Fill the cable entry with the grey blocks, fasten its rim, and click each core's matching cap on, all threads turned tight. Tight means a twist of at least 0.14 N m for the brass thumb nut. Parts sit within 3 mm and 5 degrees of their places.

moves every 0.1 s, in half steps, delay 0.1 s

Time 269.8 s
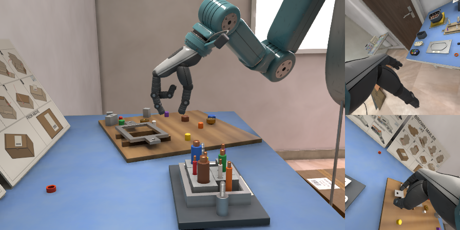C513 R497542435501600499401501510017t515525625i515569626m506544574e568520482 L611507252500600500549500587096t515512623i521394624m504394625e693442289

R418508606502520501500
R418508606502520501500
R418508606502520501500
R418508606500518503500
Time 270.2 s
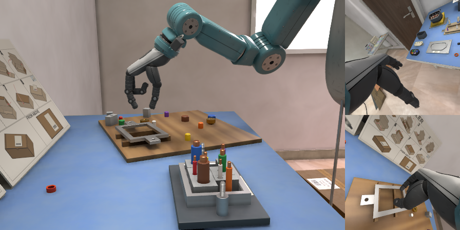C513 R479543458501600500403501525017t515525625i515569626m506544574e564515489 L611507252500600500549500587096t515512623i521394624m504394625e693442289

R420508605499516502500
R421508606500516500500
R422512602502514501500
R430518590502512501500
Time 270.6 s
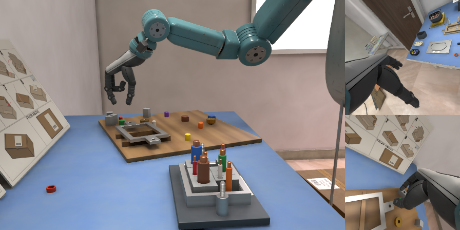C513 R462545481501600499407501536017t515525625i515569626m506544574e555510491 L611507252500600500549500587096t515512623i521394624m504394625e693442289

R455530559502508501500
R478540529
R494530508
hold
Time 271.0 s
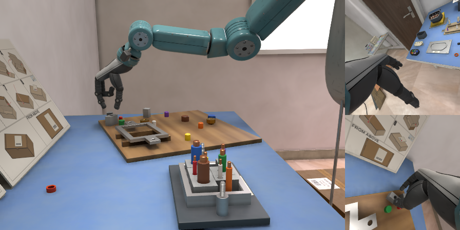C513 R453552492501600499409501541017t515525625i515569626m506544574e548506490 L611507252500600500549500587096t515512623i521394624m504394625e693442289

hold
hold
hold
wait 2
R500516500500502500500
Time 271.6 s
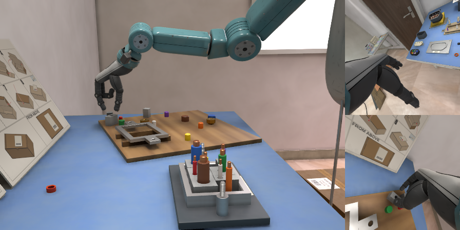C513 R453552492500600500409500541017t515525625i515569626m506544574e548506489 L611507252500600500549500587096t515512623i521394624m504394625e693442289

R500530497
R500534497
R500530500
R500520500
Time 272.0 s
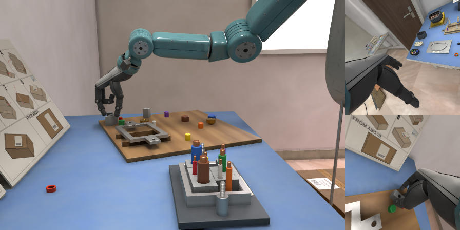C513 R453557492500600500409500541017t515525625i515569626m506544574e548507488 L611507252500600500549500587096t515512623i521394624m504394625e693442289

hold
hold
R502500501
Rt501504500i500496500
Rt500506500i500494500
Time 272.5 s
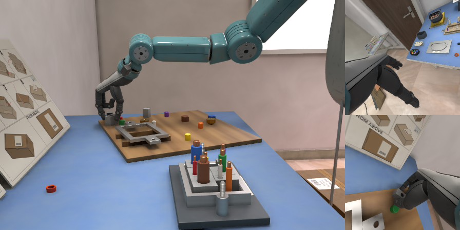C513 R453560492500600500409500541017t515525625i515569626m506544574e548508487 L611507252500600500549500587096t515512623i521394624m504394625e693442289

Rt500506500i500494500
Rt500505500i500493500
Rt500505500i500493500
Rt500502500i500495500
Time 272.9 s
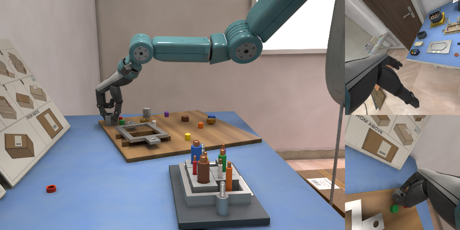C513 R453560492500600500409500541007t515531625i515562626m506543574e548508487 L611507252500600500549500587096t515512623i521394624m504394625e693442289

Rt500506498i501494498m500500499
Rt501511496i502489495m500500497
Rt502516495i503486494
Rm500500497
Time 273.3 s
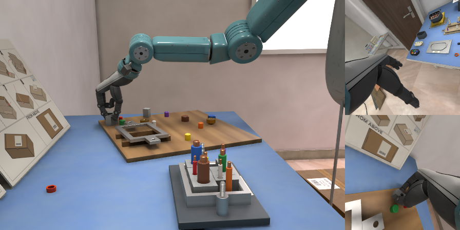C513 R453560492500600500409500541006t515531624i516560625m506544573e548508487 L611507252500600500549500587096t515512623i521394624m504394625e693442289

Ri502486495m500500497
Rm500500497
Rm500500497
R500494500
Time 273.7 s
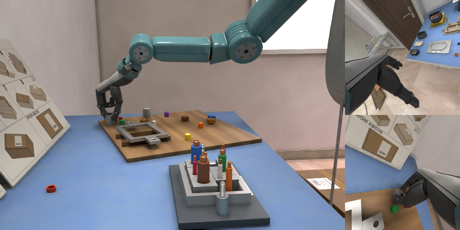C513 R453560492500600500409500541005t515532624i516560625m506544569e548508487 L611507252500600500549500587096t515512623i521394624m504394625e693442289

R500486500m500500497
R500462500
R504440493500498500500e500488521
R522432458500486500500m500500497e517494527
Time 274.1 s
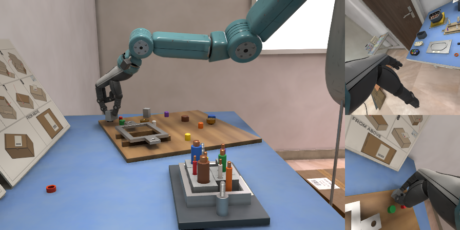C513 R453554492500600500409500541005t515532624i516560625m506544566e548507488 L611507252500600500549500587096t515512623i521394624m504394625e693442289

R544438420500472500500
R560458394500458500500
R569478381500448500500m500501498
R573490373500440497500
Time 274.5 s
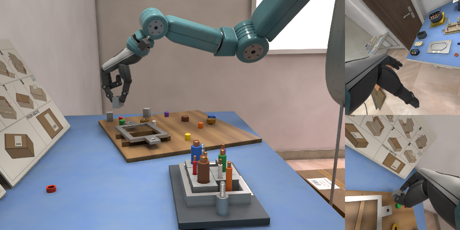C513 R463543474499600500402499519005t515532624i516560625m506544564e554508493 L611507252500600500549500587096t515512623i521394624m504394625e693442289

R573492373500436497500
R573492373498432499500
R571490372498428499500
R571490372498424499500
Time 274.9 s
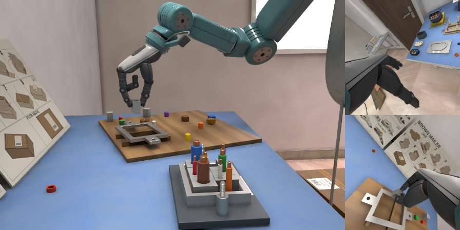C513 R479541448500600501404500472006t515532624i516560625m506545562e560509495 L611507252500600500549500587096t515512623i521394624m504394625e693442289

R571490372498422499500
R573490373498424499500
R572490375498424499500
R570490373497426497500
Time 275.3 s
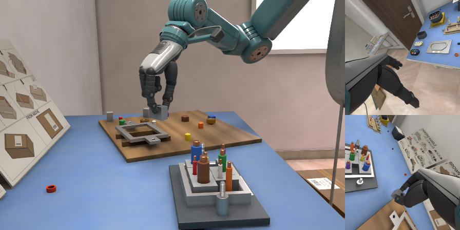C513 R494539421500600501433501425006t515532624i516560625m506545562e555508493 L611507252500600500549500587096t515512623i521394624m504394625e693442289

R571490372497430497500
R571490372498434499500
R570490373497440500500
R567490376497448500500e471514397
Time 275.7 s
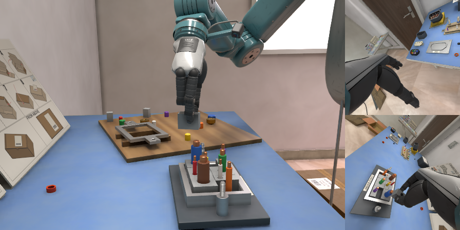C513 R510536394500600501478501403006t515532624i516560625m506545562e546509480 L611507252500600500549500587096t515512623i521394624m504394625e693442289

R564494387500456500500
R547512419500470500500
R526528454498482499500
R510522482
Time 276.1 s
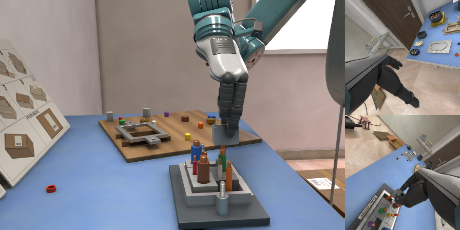C513 R522538374500600501506501400006t515532624i516560625m506545562e541512461 L611507252500600500549500587096t515512623i521394624m504394625e693442289

hold
R500502500
hold
hold
hold
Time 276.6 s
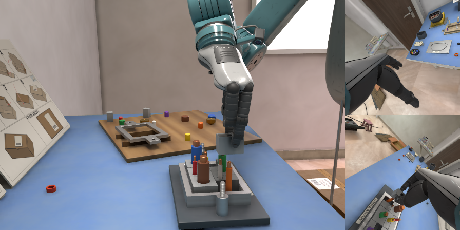C513 R522540372500600500507500400006t515532624i516560625m506545562e542512459 L611507252500600500549500587096t515512623i521394624m504394625e693442289

hold
R500502500499506504500t502519494i503484495
R503504500499510507500t502519493i503483494
R503510500500508506500
R500520500
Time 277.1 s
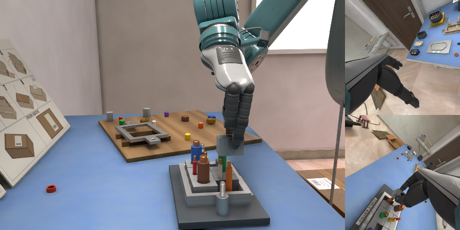C513 R522540372497600500503500400005t515533624i516560626m506545562e543513460 L611507252500600500549500587096t515512623i521394624m504394625e693442289

R500526500t502518494i503482493
R500528500
R502528501
R502528501
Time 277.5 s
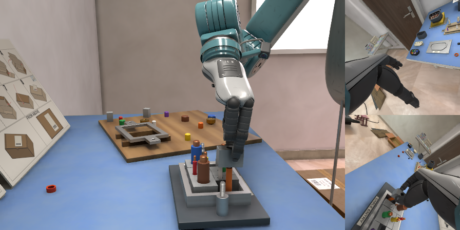C513 R522545372497600500502500400005t515533624i517560626m506545562e545514461 L611507252500600500549500587096t515512623i521394624m504394625e693442289

R500530503
R499532502
R500530500
R502526501
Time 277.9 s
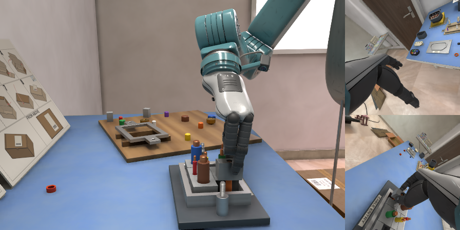C513 R522551372497600500502500400005t515533624i517560626m506545562e547516461 L611507252500600500549500587096t515512623i521394624m504394625e693442289

R502518501
hold
hold
hold
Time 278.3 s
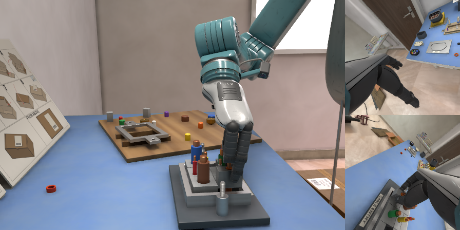C513 R522553372497600500502500400005t515533624i517560626m506545562e547516461 L611507252500600500549500587096t515512623i521394624m504394625e693442289

Rt504518494
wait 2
R502502501t502509497i501491497
R500500500t499500500i500499500
R500498500t500499500i500501500
R500494500t500499500i500501500
R499480502t500498500i500502500
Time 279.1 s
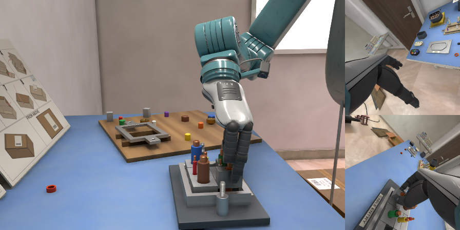C513 R522553372497600500502500400008t515531624i517562626m506545562e547516461 L611507252500600500549500587096t515512623i521394624m504394625e693442289

R499464502500500497500t500498500i500502500
R500456500500500494500t500498500i500502500
R500460497500502494500i499502500m500499503
R502476488500512497500m500498507
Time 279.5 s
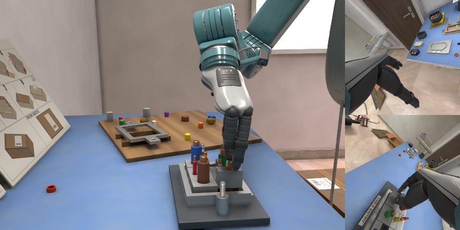C513 R522547372499600500502500400011t515529624i517564626m506545562e545515461 L611507252500600500549500587096t515512623i521394624m504394625e693442289

R505490478500522500500i499501499m500499508
R508498475500528500500m500500507
R507502477500526500500m500500505
R504508485500516500500
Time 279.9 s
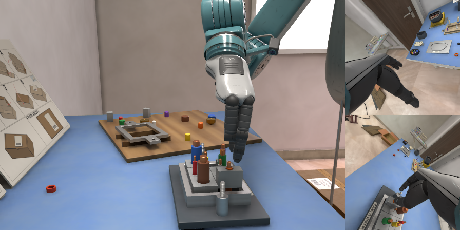C513 R523543369500600500488500401011t515529624i516566625m506543570e546516458 L611507252500600500549500587096t515512623i521394624m504394625e693442289

R501516493m500500502
R498524499m500500502
R499528502
R502530501
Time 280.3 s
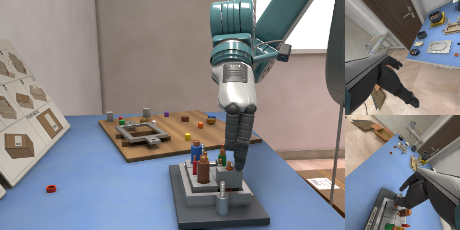C513 R524547367500600500481500402011t515529624i516566625m506543573e549517456 L611507252500600500549500587096t515512623i521394624m504394625e693442289

R502532501
R502532501
R502536501t501499500
R502532501
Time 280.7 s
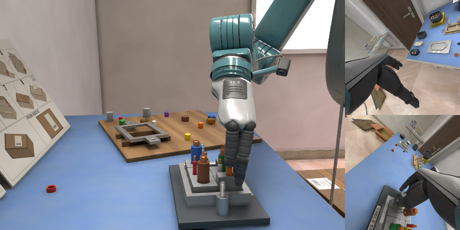C513 R524553367500600500482500402011t514529624i516566625m506543574e550518457 L611507252500600500549500587096t515512623i521394624m504394625e693442289

R502528504t501499501
R502522504
Rt502499501
hold
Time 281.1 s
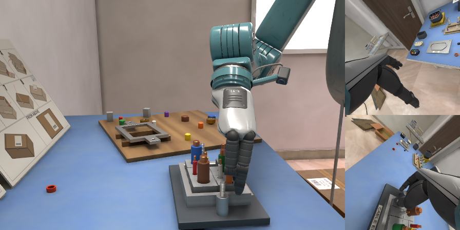C513 R524555367499600499482499402011t514529624i516566625m506543574e551519457 L611507252499600500549500587096t515512623i521394624m504394625e693442289

Rt502498501
R503518503
R503496503t502498501
R503470503
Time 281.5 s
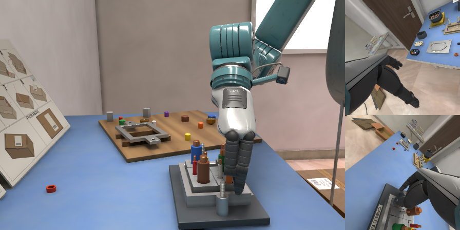C513 R524555367500600500482500402010t514529624i516566625m506543574e551519457 L611507252500600500549500587096t515512623i521394624m504394625e693442289

R499442502
R499434502t499500500
R500458500
hold
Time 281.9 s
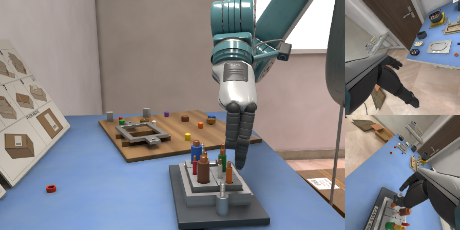C513 R524544367500600500482500402012t516527625i516566625m506543574e548517457 L611507252500600500549500587096t515512623i521394624m504394625e693442289

hold
hold
R493484515500502500500t500497499i500503500
R480470536500506500500e496496523
R461476572500512500500t500497500
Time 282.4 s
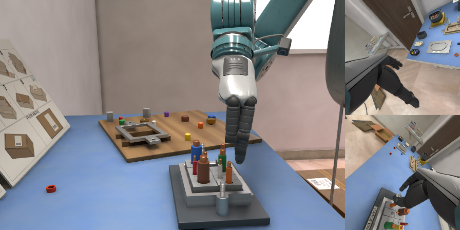C513 R523543368500600500481500402013t515527625i516566625m506543574e547516457 L611507252500600500549500587096t515512623i521394624m504394625e693442289

R446494604500516500500
R438502620500522500500
R435506623501526498500
R434506622501528498500i499500500
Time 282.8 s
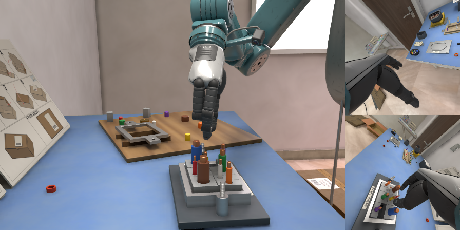C513 R513540388500600499469499405017t515524625i516569625m506543574e548514473 L611507252500600500549500587096t515512623i521394624m504394625e693442289

R434506622500532500500
R434506625500534500500e528474573
R434508625502534501500
R434508622502536501500
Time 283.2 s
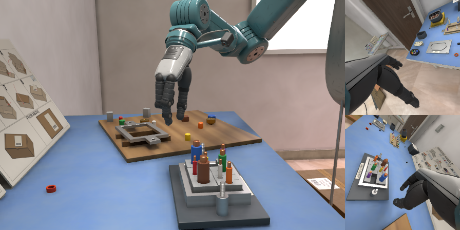C513 R499541414500600499449499414017t515524625i515569625m506543574e552508491 L611507252500600500549500587096t515512623i521394624m504394625e693442289

R434506622500536500500
R434506625501538498500
R434506625503538500500e515484526
R434506622502536501500
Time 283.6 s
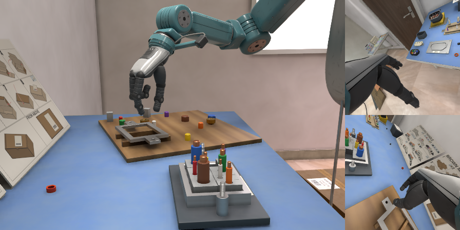C513 R484542441501600499428500431017t515524625i515569625m506543574e557502502 L611507252500600500549500587096t515512623i521394624m504394625e693442289

R434506622502534501500
R434506622502534501500
R435506623502534501500
R434506625502530501500
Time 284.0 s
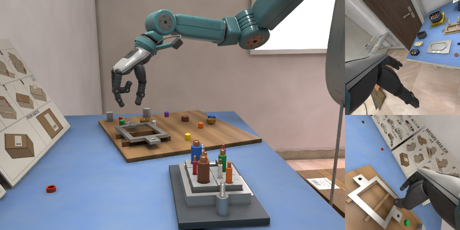C513 R470543467500600499412500452017t515524625i515569625m506543574e557499505 L611507252500600500549500587096t515512623i521394624m504394625e693442289

R434508622503528500500
R435510618503524500500
R441516607502520501500
R459528573502514501500
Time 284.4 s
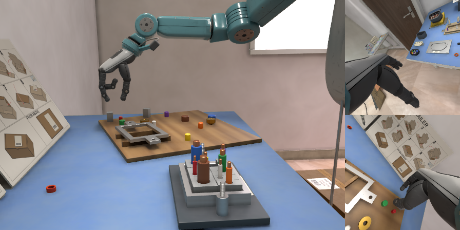C513 R456545494500600499404500471017t515524625i515569625m506543574e549494504 L611507252500600500549500587096t515512623i521394624m504394625e693442289

R480540536503508500500
R492530509
R497512500
hold
